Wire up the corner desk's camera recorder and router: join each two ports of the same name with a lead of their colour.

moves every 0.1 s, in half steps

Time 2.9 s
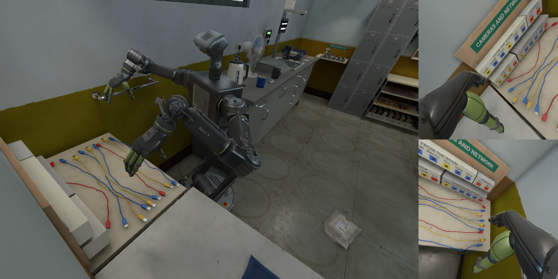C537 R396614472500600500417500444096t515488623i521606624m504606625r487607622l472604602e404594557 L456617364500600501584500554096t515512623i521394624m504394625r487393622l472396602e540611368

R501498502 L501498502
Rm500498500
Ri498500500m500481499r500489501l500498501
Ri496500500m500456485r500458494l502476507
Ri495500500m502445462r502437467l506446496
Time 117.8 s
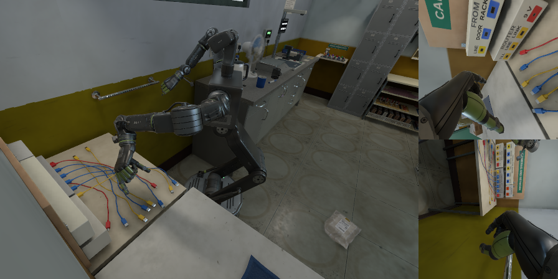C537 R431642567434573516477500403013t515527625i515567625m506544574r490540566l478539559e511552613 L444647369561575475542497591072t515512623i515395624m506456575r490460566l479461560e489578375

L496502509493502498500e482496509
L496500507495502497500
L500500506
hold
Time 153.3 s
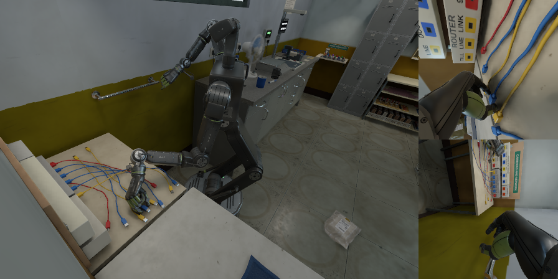C537 R431631567433573516477500403013t515527625i515567625m506544574r490540566l478539559e512541614 L446690369559573465552500586013t517473625i515434626m506456575r490460566l478461560e502665428

Lt500501500
Lt499495500i500506500
hold
L502500499t499494500i501507500
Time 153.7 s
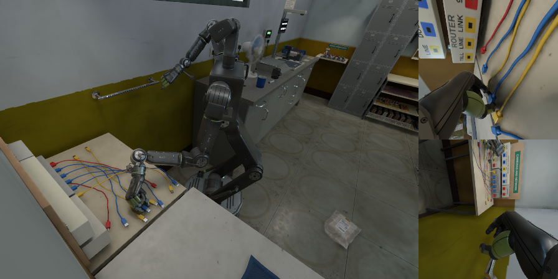C537 R431631567434573516477500403013t515527625i515567625m506544574r490540566l478539559e512541614 L446690369559573465552500586006t516469625i515439626m506456575r490460566l478461560e502665428

Lt499495500i501507500
Lt499497500i500503500
Lt501489496i502512495m500500498r500500499l500500499
Lt503478491i504522490m500500497r500500497l501500497
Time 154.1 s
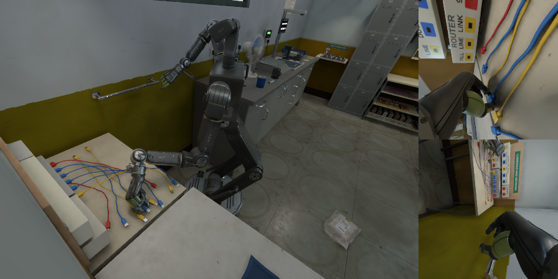C537 R431631567434573516477500403013t515527625i515567625m506544574r490540566l478539559e512541614 L446691369559573465552500586003t515467625i516442626m506456574r490460565l478461559e502665428

Lt504469486i506529485m500500497
Lm500500497r500500497l501499497
Li506529486m500500497r500500497l501499497
Lm500500497r500500497
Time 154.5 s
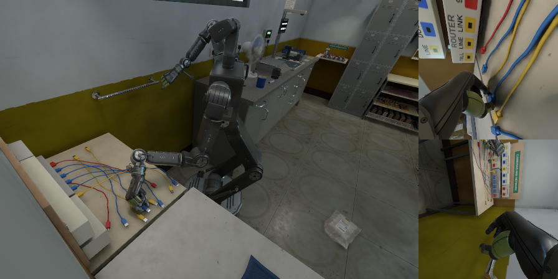C537 R431631567434573516477500403013t515527625i515567625m506544574r490540566l478539559e512541614 L446691369559573465552500586002t515466624i516442625m506456570r490460561l479460555e502665428

Lm500500497r500500497l500500498
L500496500
L502480501500502500500m500500497r500499497l500500498
L503462503500508500500
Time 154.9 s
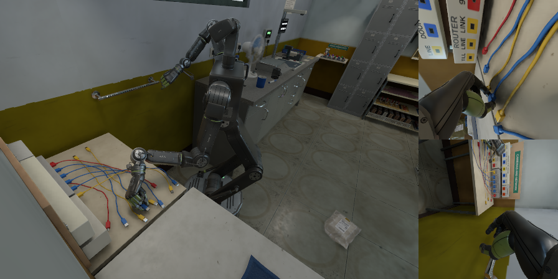C537 R431631567434573516477500403013t515527625i515567625m506544574r490540566l478539559e512541614 L446688370558573464553500585002t515466624i516442625m506456566r490459558l479460553e502665428

L505458505500518500500m500500497l500499498
L508458508500528500500m500500497r499499498
L511458511500534500500
L510458512500538500500
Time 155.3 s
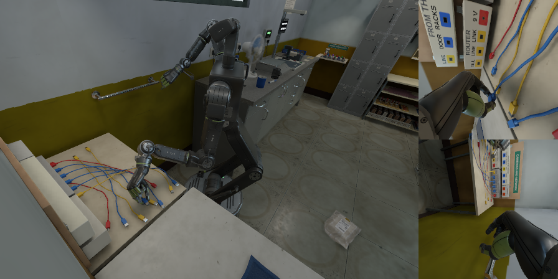C537 R431631567434573516477500403013t515527625i515567625m506544574r490540566l478539559e512541614 L447679371549573452570500571002t515466624i516442625m507456563r490458556l478459551e509666426

L503458512500538500500
L495460512500536500500
L474462518500536500500
L453462524500536500500
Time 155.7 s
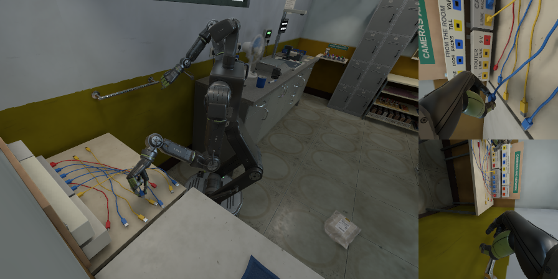C537 R431631567433573516477500403013t515527625i515567625m506544574r490540566l478539559e512541614 L442670374533573440588500548002t515466624i516442625m507456563r490458556l478459551e515665422

L431464528500536500500
L417466530500534500500e451486474
L411466531500534500500
L411468531500536500500t505468485i507532483m500499499r500499500l500499500
